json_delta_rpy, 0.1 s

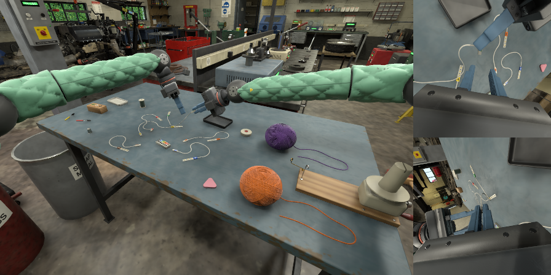R 896 -62 97, 42 74 -52, -26 -44 -86, 5. L 880 -1 106, -19 -36 -92, -98 -4 22, 32. Camera 150 -12 445, 83 -11 -55, -13 -99 0

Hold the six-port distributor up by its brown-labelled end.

{"right": {"position": {"x": 0.0, "y": 0.1, "z": 0.0}, "grip": 0.00}, "left": {"position": {"x": -12.1, "y": 3.8, "z": -2.5}, "rotation": {"roll": 3.7, "pitch": -4.2, "yaw": -4.1}, "grip": 0.38}}
